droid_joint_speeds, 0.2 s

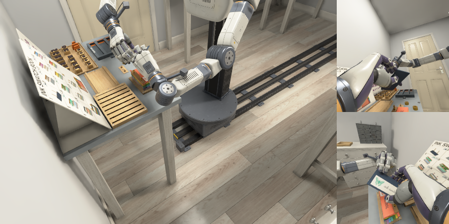R joints 83 37 -88 88 120 -34 -2, 593 7 951, -23 57 -79, 74 63 24, 55, tips 15 11 125, 21 80 126, 4 80 126, -12 80 122, -28 77 109. L joints 50 9 -16 45 131 -98 -60, 581 58 977, -46 -86 -21, -24 35 -91, 13, tips 15 -33 125, 24 -61 125, 7 -61 126, -10 -40 64, -21 -39 59. Torso joints 623. Base. Camera 1072 717 1467, -46 -51 -72, -69 72 -6

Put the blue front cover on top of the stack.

[0.01, 0.00, 0.00, 0.01, -0.01, 0.00, 0.01, 0.58, 0.000, 0.000, 0.000, 0.000, 0.000, 0.000, 0.000, 0.000, 0.000, 0.000, 0.000, 0.000, 0.000, 0.000, 0.000, 0.21, 0.21, 0.01, -0.14, -0.11, -0.23, -0.09, 0.86, 0.000, 0.000, 0.000, 0.000, 0.000, 0.000, 0.000, 0.000, 0.000, 0.000, -0.003, 0.008, 0.000, 0.000, 0.000, 0.000, 0.000, 0.000, 0.00]
